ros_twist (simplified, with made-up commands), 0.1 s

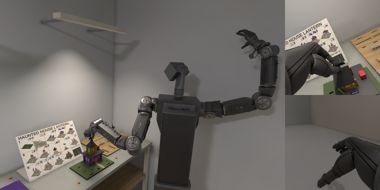R 126 -361 960, 96 28 -6, -8 45 89, 81, tips 13 -10 103, 18 89 104, 3 90 105, -11 90 102, -24 88 86. L 38 602 215, 31 0 -95, -37 -92 -12, 0, tips 13 -30 105, 13 -49 106, 5 -37 56, -8 -35 50, -18 -34 45. Base. Camera -1123 108 818, 97 11 -21, 12 -99 6

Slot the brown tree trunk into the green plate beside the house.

right_twist: {linear: {x: 0.000, y: 0.000, z: 0.000}, angular: {x: 0.00, y: 0.00, z: 0.00}}
right_gripper: {position: 0.081}
right_thumb: {thumb_x: 0.000, thumb_y: 0.000, thumb_z: 0.000}
right_index: {index_x: 0.000, index_y: 0.000, index_z: 0.000}
right_middle: {middle_x: 0.000, middle_y: 0.000, middle_z: 0.000}
right_ring: {ring_x: 0.000, ring_y: 0.000, ring_z: 0.000}
right_little: {little_x: 0.000, little_y: 0.000, little_z: 0.000}
left_twist: {linear: {x: 0.000, y: 0.000, z: 0.000}, angular: {x: 0.00, y: 0.00, z: 0.00}}
left_gripper: {position: 0.006}
left_thumb: {thumb_x: 0.000, thumb_y: 0.000, thumb_z: 0.000}
left_index: {index_x: 0.000, index_y: 0.000, index_z: 0.000}
left_middle: {middle_x: 0.000, middle_y: -0.010, middle_z: 0.010}
left_ring: {ring_x: 0.000, ring_y: 0.000, ring_z: 0.000}
left_little: {little_x: 0.000, little_y: 0.020, little_z: 0.010}
cmd_vel: {linear: {x: 0.000, y: 0.000}, angular: {z: 0.00}}
